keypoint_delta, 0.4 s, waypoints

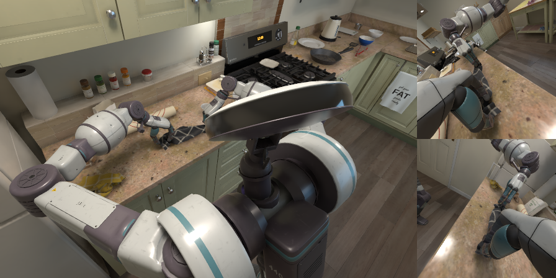R 55 832 953, 1 100 0, -85 1 -52, 0, tips 24 49 154, 31 61 155, 10 62 155. L -200 817 805, 0 100 1, -85 0 -53, 38, tips 21 -29 153, 30 -87 155, 6 -88 154. Base. Camera 1796, 3 71 71, 100 -4 0

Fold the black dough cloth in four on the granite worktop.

R500500500504500502496500498t502538482i497477489m497487493 L504525504501500503497501492t500500500i500500500m500500500 B500500500
